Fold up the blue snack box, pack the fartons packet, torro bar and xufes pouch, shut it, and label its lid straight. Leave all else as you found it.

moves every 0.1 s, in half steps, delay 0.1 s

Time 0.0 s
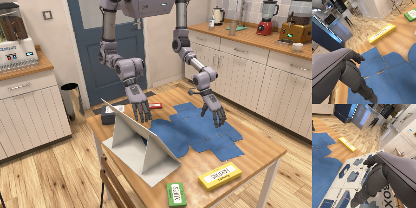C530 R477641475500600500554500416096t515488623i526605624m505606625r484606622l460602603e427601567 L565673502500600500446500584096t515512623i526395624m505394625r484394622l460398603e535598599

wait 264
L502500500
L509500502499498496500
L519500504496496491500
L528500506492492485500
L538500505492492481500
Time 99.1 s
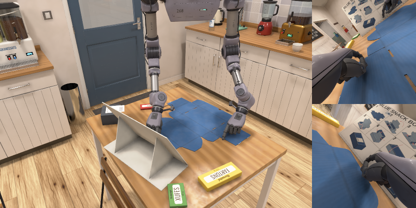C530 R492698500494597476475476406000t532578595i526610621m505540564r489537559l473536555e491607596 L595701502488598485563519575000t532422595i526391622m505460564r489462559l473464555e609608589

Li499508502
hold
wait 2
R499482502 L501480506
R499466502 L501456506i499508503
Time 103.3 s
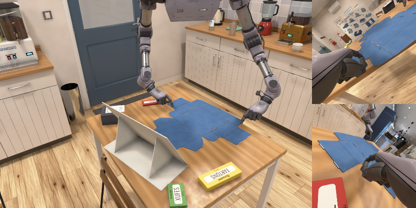C530 R505695579518598489583479448000t532578595i526610621m505540564r489537559l473536555e478586638 L631695526482598489583521552000t532422595i526390621m505460564r489462559l473464555e643596595

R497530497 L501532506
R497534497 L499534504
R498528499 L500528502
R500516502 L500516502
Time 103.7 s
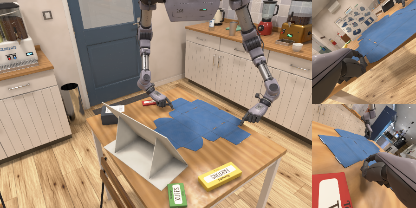C530 R505701578518598489583479448000t532578595i526610621m505540564r489537559l473536555e478589635 L631701526482598488583521552000t532422595i526390621m505460564r489462559l473464555e641598592

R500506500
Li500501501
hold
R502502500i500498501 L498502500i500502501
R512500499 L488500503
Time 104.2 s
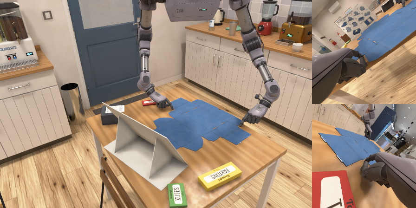C530 R505702578519598488583478448000t532578595i527611621m505540564r489537559l473536555e478590633 L631702527482598488583522552000t532422595i527388621m505460564r489462559l473464555e640599590

R522500497 L481500505
R523500493i500497501 L492500510i500502501
R517500486i500498501 L514500515
R517502475 L535502525
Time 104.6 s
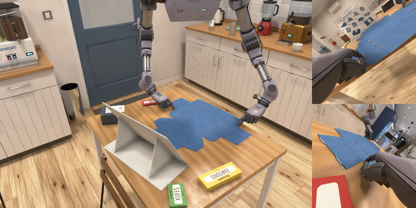C530 R508701578519598488583478448000t532578595i526608622m505540564r489537559l473536555e481590634 L629701527482598488583522552000t532422595i526390621m505460564r489462559l473464555e639599592

R519504467 L547502532
R516504455i500503499 L549502542
R510504446i500504499 L545502551
R500502440 L532502558
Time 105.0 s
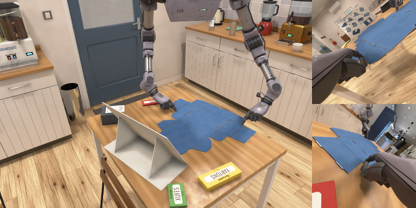C530 R511701572519597488583478449000t532578595i526607622m505540564r489537559l473536555e483592631 L637701533482598488583522552000t532422595i526390621m505460564r489462559l473464555e644596592

R494502438i500504499 L521500561
R492502438 L512500561
R494502438i500502499 L511500563i500499499
R497500437i500500499 L506500562i500499499
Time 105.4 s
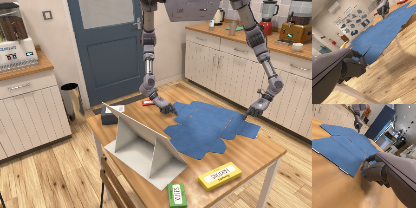C530 R510701560519598489583478449000t532578595i527612621m505540564r489537559l473536555e484596625 L642702545482598488583521552000t532422595i526391622m505460564r489462559l473464555e648593598

R500500438i500499500 L500500562
R504500439 L496500563i500499500
R507500441 L492500561
R503500444i500499501 L484500561
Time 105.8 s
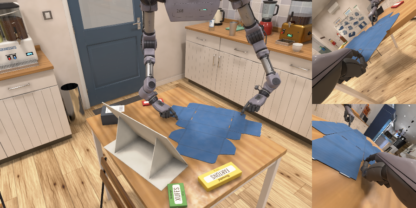C530 R510701547518598489583478448000t532578595i527612621m505540564r489537559l473536555e485601617 L642701558482598489583521552000t532422595i527390621m505460564r489462559l473464555e649590605

R497500445 L472502564
R495500452i500498501 L463502562
R493502454i500499500 L455500560i500502501
R489502462i500498500 L447500554
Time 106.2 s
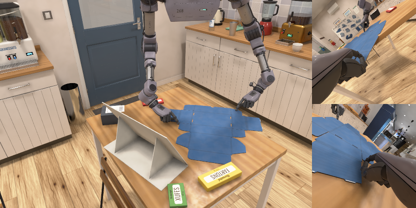C530 R510701536518598489583478448000t532578595i527612621m505540564r489537559l473536555e486604609 L637702571482598488583521552000t532422595i527389621m505460564r489462559l473464555e648587614

R479500464 L438500552
R470500470 L432502545i500501500
R468500477i500498501 L432502541
R475502481 L443500530
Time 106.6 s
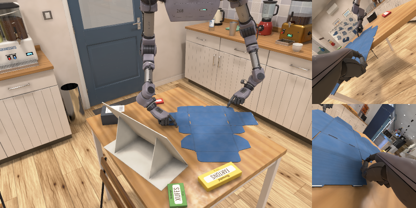C530 R506701528518598489583479448000t532578595i527611621m505540564r489537559l473536555e483605603 L625701581482598488583521552000t532422595i526390622m505460564r489462559l473464555e643585623

R483500490 L464500521
R492494492 L488494511
R494486491i500497501 L504486507
R497470497i500499500 L509470504
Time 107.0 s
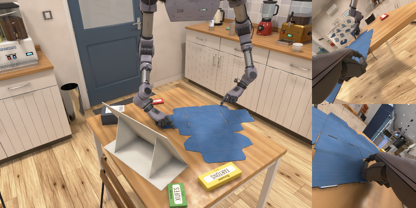C530 R502701526518598489583479448000t532578595i526610621m505540564r489537559l473536555e480606601 L617701586482598488583521552000t532422595i526390621m505460564r489462559l473464555e638584628

R502458500i500501500 L507458503
R500468502 L500468502i500499500
hold
L499500496500500500500
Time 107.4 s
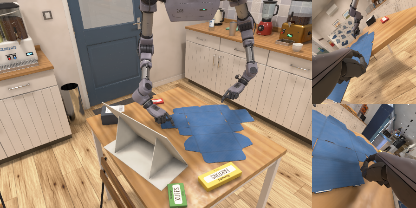C530 R502694525518598489583479448000t532578595i526610621m505540564r489537559l473536555e480605605 L618694587482598489583521552000t532422595i526390621m505460564r489462559l473464555e642578632

hold
hold
R519504493 L510498463502494500500
R534508486 L521496423501488498500
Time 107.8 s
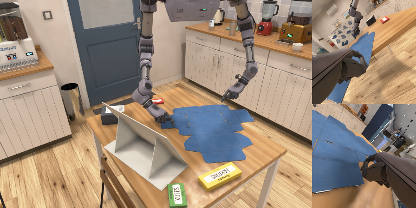C530 R502694525518598489583479448000t532578595i526610622m505540564r489537559l473536555e480605605 L618694586482598489583521552000t532422595i526389621m505460564r489462559l473464555e642578632

R532506486 L530496399503484495500
L528498403503480495500
L523498404503478497500
L526498401503476495500
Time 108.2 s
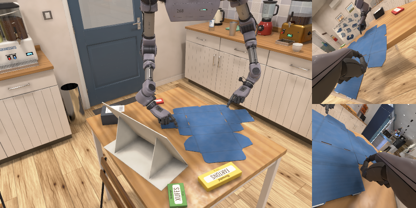C530 R507695523518598489583479448000t532578595i526610622m505540564r489537559l473536555e484605603 L623694569486598489577518561000t532422595i526389621m505460564r489462559l473464555e644581627

L528500401504474493500
L526500401505474495500
L524500402503474495500
L526500408503476493500
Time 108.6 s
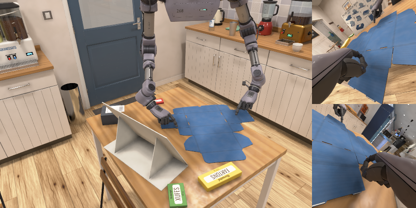C530 R507695523518598489583479448000t532578595i526610622m505540564r489537559l473536555e484605603 L629694549490599491566513574000t532422595i526389621m505460564r489462559l473464555e643587620

L515500443503484495500
L505500478
hold
R500500500
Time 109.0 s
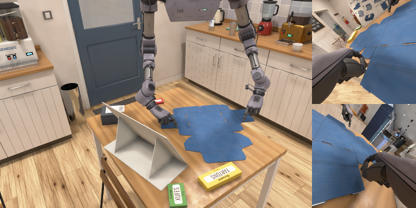C530 R507695523518598489583479448000t532578595i526610622m505540564r489537559l473536555e484605603 L633694536494599492557510581000t532422595i526389621m505460564r489462559l473464555e640591615

hold
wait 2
R498500499
hold
hold
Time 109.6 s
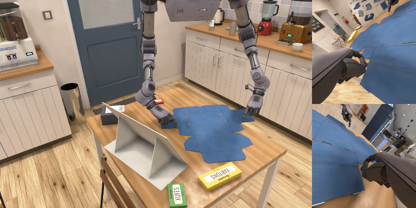C530 R507695523518598489583479448000t532578595i526610622m505540564r489537559l473536555e484606603 L632694536494599492557510581000t532422595i526389621m505460564r489462559l473464555e640591615

hold
R500516500 L500516500
R500530500 L498530500
R500532498 L498534500
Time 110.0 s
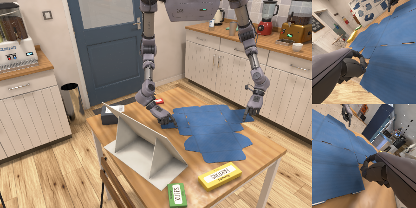C530 R506696523518598489583479448000t532578595i526610622m505540564r489537559l473536555e484606602 L632695536494599492557510581000t532422595i526389621m505460564r489462559l473464555e640592614

R500526498 L500528500
R500516500 L502516501
hold
L500504502i500502500
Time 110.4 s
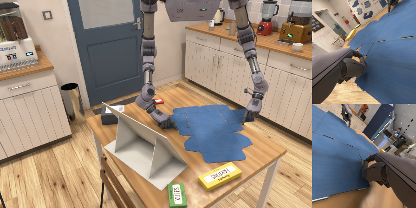C530 R506701523518598488583478448000t532578595i527611621m505540564r489537559l473536555e484607598 L632700536494599491557511581000t532422595i527389621m505460564r489462559l473464555e638594611

Ri500499500
R500502502 L499502502i500503501
R509500510i500498500 L492500508
R514498517 L483500516
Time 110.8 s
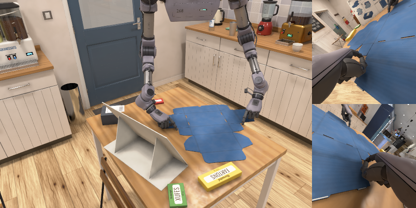C530 R506702523518598488583478448000t532578595i527612621m505540564r489537559l473536555e484607598 L632700536494599491557511581000t532422595i527389620m505460564r489462559l473464555e638594611

R508500519i500497501 L481500523i500503501
R497500515i500498501 L483502525
R489502515i500501500 L481504531
R483502516 L477504540
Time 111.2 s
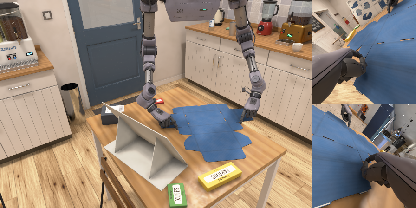C530 R508701525518598488583478448000t532578595i526607622m505540564r489537559l473536555e484606601 L630699539494599491557511582000t532422595i526393622m505460564r489462559l473464555e636593614

R477502518 L470504548
R476502520 L465504553i500499500
R474502521 L464504556
R476502520i500503499 L466504557
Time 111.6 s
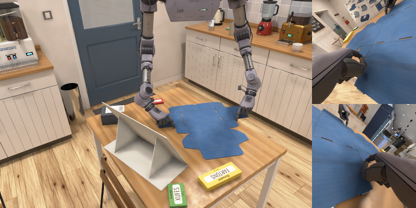C530 R503701528518598488583478448000t532578595i526607622m505540564r489537559l473536555e481605603 L625700547494599491557511582000t532422595i526393622m505460564r489462559l473464555e634591621

R476502520 L466504555i500497500
R478502520 L466504555i500497499
R482502519i500504499 L471504544i500496499
R489502513 L480502529i500497499
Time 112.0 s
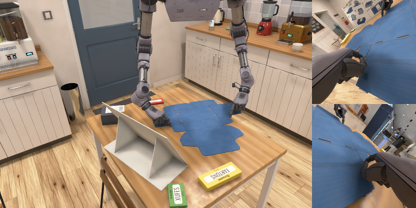C530 R498701531518598488583478448000t532578595i526608622m505540564r489537559l473536555e477604605 L619699558494599491557511582000t532422595i526392622m505460564r489462559l473464555e630588628

R495496503 L494496510i500496498
R499486494i501505499 L503488497i500496498
R499470494i501505498 L505472495
R499458496 L503458497i501496498
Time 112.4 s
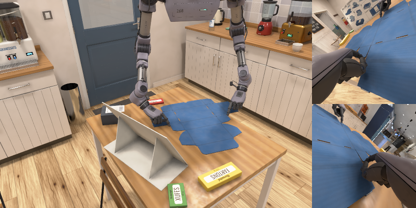C530 R497700532518598489583479448000t532578595i526610622m505540564r489537559l473536555e475603606 L617698561494599491557511582000t532422595i526391622m505460564r489462559l473464555e629587630

R500470502i500501499 L500468500i500498500
R500488500i500498501 Li500501501
Ri500497501 Li500502501
L500500500
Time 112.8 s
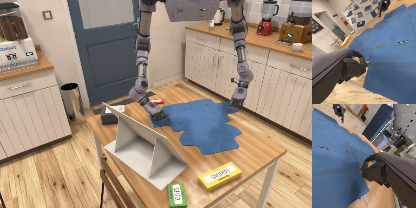C530 R497694532518598489583479448000t532578595i527613620m505540564r489537559l473536555e474602610 L617693561494599492557510581000t532422595i527387621m505460564r489462559l473464555e631584633

Li500501500
hold
R500484498 L500484500
R500458500 L500458500
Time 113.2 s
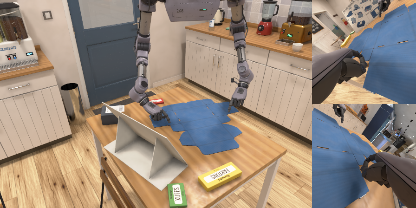C530 R497694532518598489583479448000t532578595i526610621m505540564r489537559l473536555e474602610 L617693560494599492557510581000t532422595i526390621m505460564r489462559l473464555e631584633

R500452502 L500452502
R500472502 L500472502
R500492498 L500492498
hold
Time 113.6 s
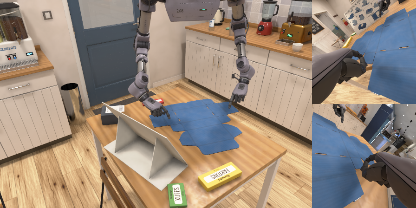C530 R497687532518598489583479448000t532578595i526610621m505540564r489537559l473536555e473600614 L617685561494599492557510581000t532422595i526390621m505460564r489462559l473464555e633579637

hold
B498504497
B494514490
B488526482
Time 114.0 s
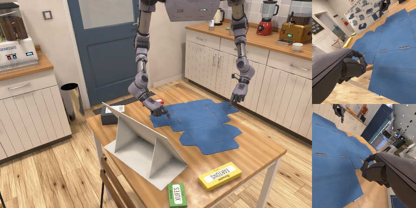C530 R496687532518598489583479448000t532578595i526610621m505540564r489537559l473536555e474600614 L617685560494599492557510581000t532422595i526390621m505460564r489462559l473464555e633579637

B486531480
B489525484
hold
hold
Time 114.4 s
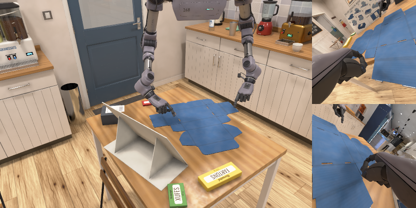C530 R506687540518598488580479444000t532578595i526610621m505540564r489537559l473536555e485600623 L628685562494600492561510578000t532422595i526390621m505460564r489462559l473464555e646579637

hold
hold
hold
hold
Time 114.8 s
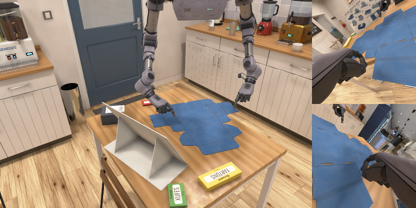C530 R505687539517598488580479444000t532578595i526610621m505540564r489537559l473536555e486600623 L627685561494599492562510578000t532422595i526390621m505460564r489462559l473464555e647579637

R520500534503498503500 L492500457503506497500
R543502570503494505500 L486498413506512492500
R556504590504492507500 L484496387508514490500
R553502584504494507500 L483498393508514492500
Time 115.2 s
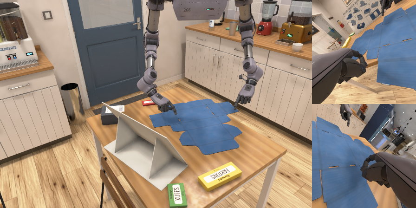C530 R509687546516598490581481445000t532578595i526610621m505540564r489537559l473536555e490598628 L625685553496600494565507576000t532422595i526390621m505460564r489462559l473464555e643585633

R555504586506494507500 L482498389508514492500
R553506584505492505500 L482498389508514490500
R546522573503492505500 L481498392508516490500
R537536563503494505500 L480498390508516492500
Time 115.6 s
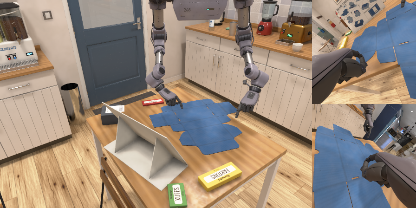C530 R520688564511599493585487449000t532578595i526610621m505540564r489537559l473536555e503593638 L622685531502600500572499569000t532422595i526390621m505460564r489462559l473464555e636598616

R523528536 L483498391508514492500
R509510512 L483500393508514490500
L481518404506514490500
L486532421504510493500
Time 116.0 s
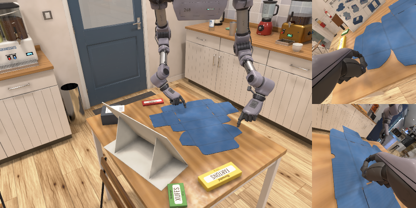C530 R525693572509599494587490451000t532578595i526610621m505540564r489537559l473536555e509591640 L619685509508600506579490560000t532422595i526390621m505460564r489462559l473464555e628606593

L493526454503506497500
hold
L500502500
hold
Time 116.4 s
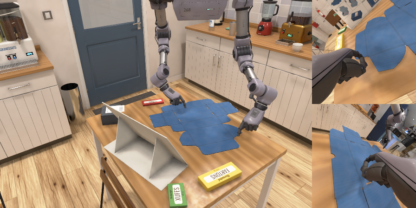C530 R525693572509599494586489451000t532578595i526610621m505540564r489537559l473536555e509591640 L617689498511599508582486556000t532422595i526390621m505460564r489462559l473464555e623608579

R498504500
R500520500 L500504500
R500536500 L500510502
R500536498 L500512500
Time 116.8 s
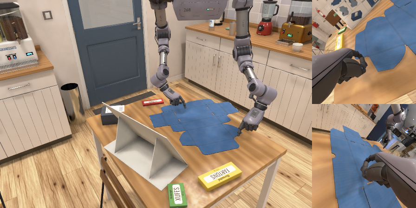C530 R525694573509599495586489451000t532578595i526610621m505540564r489537559l473536555e509591640 L617690498511599508582486556000t532422595i526390621m505460564r489462559l473464555e623608579

R498528500 L500512500
R498522500 L500512500
R498522500 L500512500
R502520500
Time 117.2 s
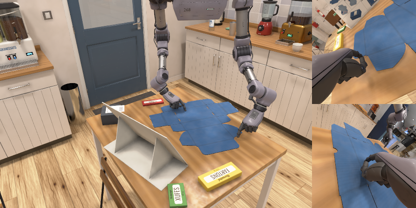C530 R524700572510599494586488451000t532578595i527613620m505540564r489537559l473536555e507594636 L617692498511599508582486556000t532422595i526390621m505460564r489462559l473464555e623608578

Ri500497502
L504498499
Ri499494503
hold
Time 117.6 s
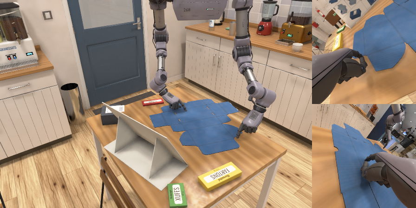C530 R524701572512599493586486451000t532578595i527617618m505540564r489537559l473536555e505595635 L617693498511599508582487556000t532422595i526390621m505460564r489462559l473464555e622608577

Ri499491504
Ri499491504 L504498499
Ri499490504
Ri499489505 L506498499
Ri499488505
Ri499487505
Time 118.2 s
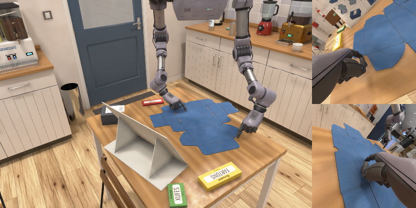C530 R525701572513599493586486451000t532578595i527616619m505540564r489537559l473536555e505595635 L617693498511599508582486556000t532422595i526390621m505460564r489462559l473464555e623608577

Ri499486505
Ri498485505 L500504500
R502514501i498485505 L497514503
Ri498484505 L494518508
Ri498484505 L489510513
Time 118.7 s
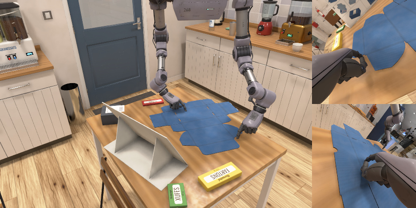C530 R525700572513599493586485451000t532578595i527614620m505540564r489537559l473536555e505595635 L617695499511599508582486556000t532422595i526390621m505460564r489462559l473464555e622608577

Ri498484505 L485502516
Ri498484505 L484500518
Ri498483506 L489498513502500501500
R499516502 L493492512506500507500
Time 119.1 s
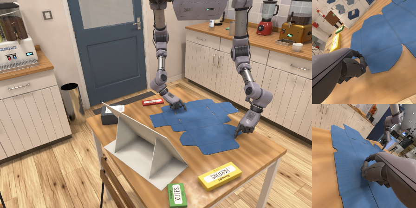C530 R525700572514599493586485451000t532578595i527612620m505540564r489537559l473536555e505595635 L614695501511599507582487556000t532422595i526391622m505460564r489462559l473464555e620608579

Ri498482506 L495484512510502514500
L497476513513502520500
L496470517516506525500i500497499
L494464520515510529500
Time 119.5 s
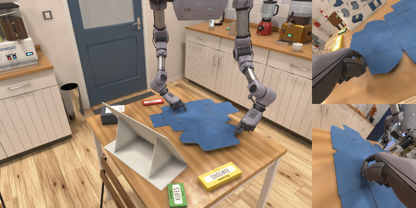C530 R526700572514599493586484452000t532578595i526611621m505540564r489537559l473536555e505595635 L614691501502599513582491557000t532422595i526392622m505460564r489462559l473464555e623608579

L492460527512516532500i500496499
L490460535511520537500
Ri499485504 L485460542513522536500i501495498
L480458548520522534500
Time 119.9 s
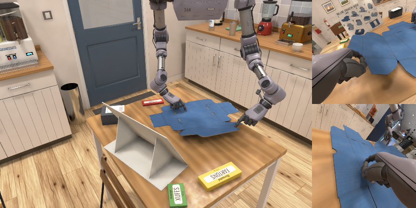C530 R526700572515599493586484452000t532578595i526609622m505540564r489537559l473536555e505595635 L614681504481596519586506551000t532422595i526391622m505460564r489462559l473464555e633606578

Ri499486503 L477454551526522531500i500496498
L480448546525520529500i500499500
L481450550521518530500i500502501
L473462562517518529500
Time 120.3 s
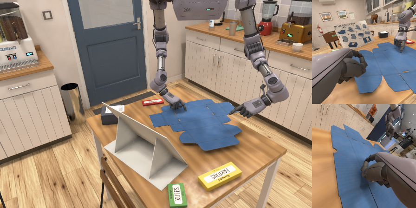C530 R525700572514599493586484451000t532578595i527611621m505540564r489537559l473536555e505595635 L609671514465586537589518541000t532422595i527387620m505460564r489462559l473464555e639604577

Ri498483505 L467480567508516525500
L463502568498514519500i500501500
L460524565493510512500
L458540559489506507500
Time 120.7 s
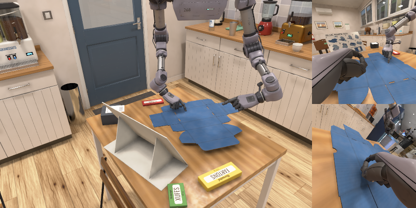C530 R525700572514599493586484451000t532578595i527611621m505540564r489537559l473536555e505595635 L601669528457579544590531532000t532422595i526390621m505460564r489462559l473464555e639604583

Ri498482505 L457552551484502502500
L456556547479500497500
Ri498481505 L456554547473498492500
L454552550470496486500
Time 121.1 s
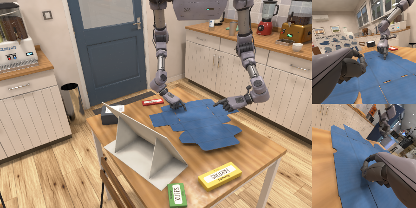C530 R525700572514599493586484451000t532578595i527611621m505540564r489537559l473536555e505595635 L592680539457584534590535527000t532422595i526390621m505460564r489462559l473464555e631606592

L458544557473496482500
Ri498481505 L463534568485498479500
L473532568504502481500
Ri498480505 L478542563522504487500
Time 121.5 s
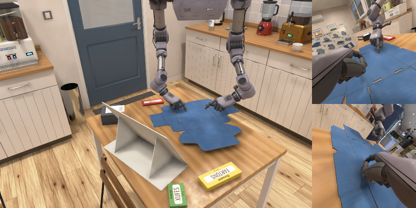C530 R525700572514599493586484451000t532578595i527611621m505540564r489537559l473536555e505595635 L584688551468592521593527524000t532422595i526390621m505460564r489462559l473464555e621605607

L484538545525504492500
Ri498480506 L495518522516502496500
hold
L502500500
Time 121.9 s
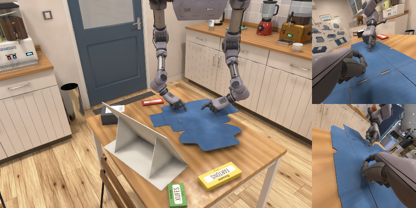C530 R525700572514599493586484451000t532578595i527611621m505540564r489537559l473536555e505595635 L581694559473590533595519525000t532422595i526390621m505460564r489462559l473464555e614605607

Ri498480505
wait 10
Ri498480504
hold
hold
hold
hold
hold
hold
L504490489492500502500
L508476471478496503500
